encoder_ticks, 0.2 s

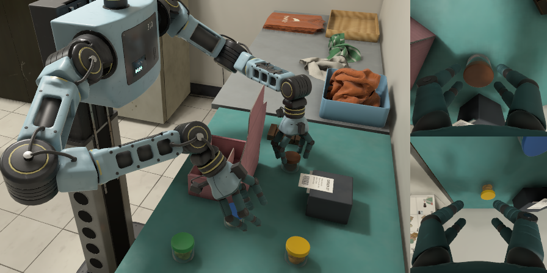R joints 28 72 -44 128 36 -64 -33, 499 -276 154, 64 0 -77, 0 100 0, 49, tips 19 -33 131, 19 32 131, -19 32 131, -19 -32 131. L joints 49 23 -56 77 52 -87 -99, 544 114 54, 9 -11 -99, 77 64 0, 60, tips 19 38 131, 19 -38 131, -19 -38 131, -19 38 131. Torso joints 735. Base. Camera 595 -898 767, -26 79 -55, 95 32 0
2368,2863,1547,3509,2454,1316,1675,49,19,-33,131,19,32,131,-19,32,131,-19,-32,131,2609,2312,1416,2930,2640,1060,918,60,19,38,131,19,-38,131,-19,-38,131,-19,38,131,735,0,0,2048

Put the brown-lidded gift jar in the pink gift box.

2368,2863,1547,3509,2454,1316,1675,50,19,-33,131,19,33,131,-19,33,131,-19,-33,131,2607,2311,1415,2926,2638,1066,916,60,19,38,131,19,-38,131,-19,-38,131,-19,38,131,735,0,0,2048
